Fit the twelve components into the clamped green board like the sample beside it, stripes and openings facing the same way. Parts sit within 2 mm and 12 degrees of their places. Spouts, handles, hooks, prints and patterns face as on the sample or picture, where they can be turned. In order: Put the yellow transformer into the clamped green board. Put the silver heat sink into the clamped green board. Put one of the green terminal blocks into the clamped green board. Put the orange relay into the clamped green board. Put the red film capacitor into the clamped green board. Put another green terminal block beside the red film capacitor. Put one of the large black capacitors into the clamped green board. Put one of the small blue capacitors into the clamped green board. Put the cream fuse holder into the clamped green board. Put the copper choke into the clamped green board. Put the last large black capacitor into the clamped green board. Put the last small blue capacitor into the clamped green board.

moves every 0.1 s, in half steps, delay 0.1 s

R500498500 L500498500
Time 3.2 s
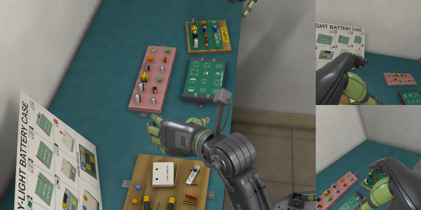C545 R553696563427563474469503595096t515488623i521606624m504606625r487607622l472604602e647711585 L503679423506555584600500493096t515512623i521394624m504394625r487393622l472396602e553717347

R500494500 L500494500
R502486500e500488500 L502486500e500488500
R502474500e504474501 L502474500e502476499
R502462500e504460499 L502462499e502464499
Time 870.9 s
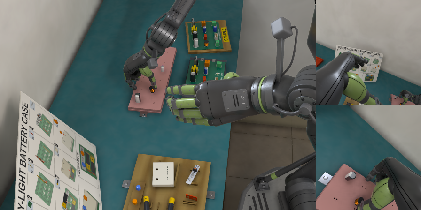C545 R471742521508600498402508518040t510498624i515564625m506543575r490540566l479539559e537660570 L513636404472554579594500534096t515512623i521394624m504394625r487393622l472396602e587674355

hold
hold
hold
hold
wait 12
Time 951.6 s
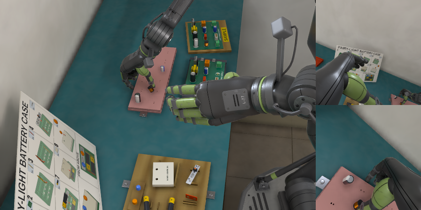C545 R469742521509600497402509518044t509495623i515564625m506543575r490540566l479539559e536661569 L514635404472554579594500534096t515512623i521394624m504394625r487393622l472396602e587674355

hold
R469500509
hold
hold
hold
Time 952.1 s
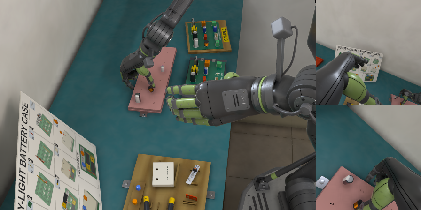C545 R469742521509600497402509517044t510495623i515564625m506543575r490540566l479539559e536661569 L514636404472554579594500534096t515512623i521394624m504394625r487393622l472396602e587674355

hold
hold
hold
hold
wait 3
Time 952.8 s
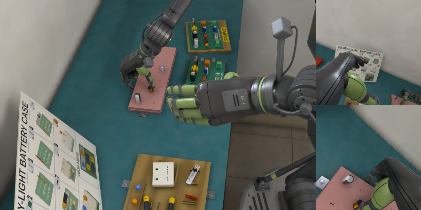C545 R469742521508600497402509517044t510495623i515564625m506543575r490540566l479539559e536661569 L514635404472554579594500534096t515512623i521394624m504394625r487393622l472396602e587674355

hold
hold
hold
hold
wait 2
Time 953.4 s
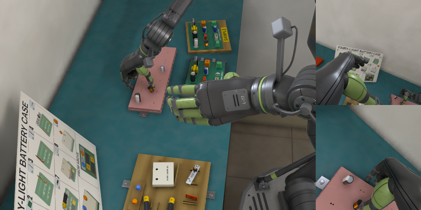C545 R469742521508600497402509517044t510495624i515564625m506543575r490540566l479539559e536661569 L514635404472554579594500534096t515512623i521394624m504394625r487393622l472396602e587674355

hold
hold
hold
hold
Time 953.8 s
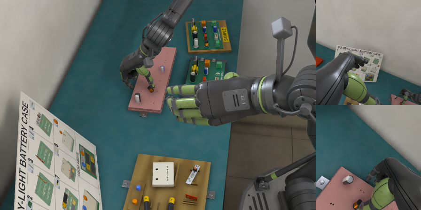C545 R469742521508600497402509517044t510495624i515564625m506543575r490540566l479539559e536661569 L514636404472554579594500534096t515512623i521394624m504394625r487393622l472396602e587674355

Rt511564488
hold
hold
hold
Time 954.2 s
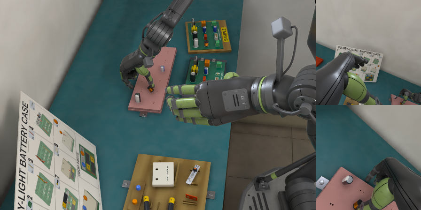C545 R469742521508600497402509518044t509495624i515564625m506543575r490540566l479539559e536661569 L514635404472554579594500534096t515512623i521394624m504394625r487393622l472396602e587674355

hold
hold
hold
hold
hold
hold
hold
Rt513563488
hold
hold
hold
hold
hold
hold
hold
hold
hold
hold
hold
hold
hold
hold
hold
hold
hold
hold
hold
hold
hold
hold
hold
hold
hold
hold
hold
hold
hold
hold
hold
hold
hold
hold
Rt513563488
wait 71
R476502506
R480500505
R484500504
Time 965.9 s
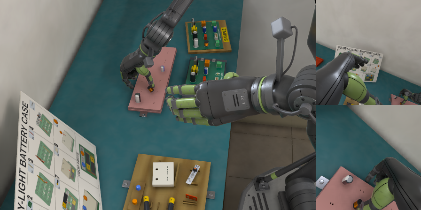C545 R469742522508600497402509517043t510496624i515564625m506543575r490540566l479539559e537661569 L513636404472554579594500534096t515512623i521394624m504394625r487393622l472396602e587674355

R486500505
R486498505
R487498503
R487498503
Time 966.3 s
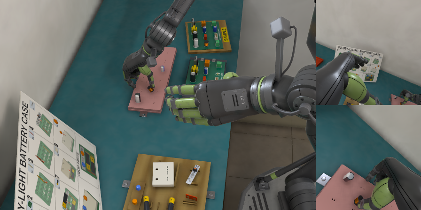C545 R471741521508600498402508518035t511504625i515564625m506543575r490540566l479539559e537660571 L513636404472555579594500534096t515512623i521394624m504394625r487393622l472396602e587674355

R489498503
hold
hold
hold
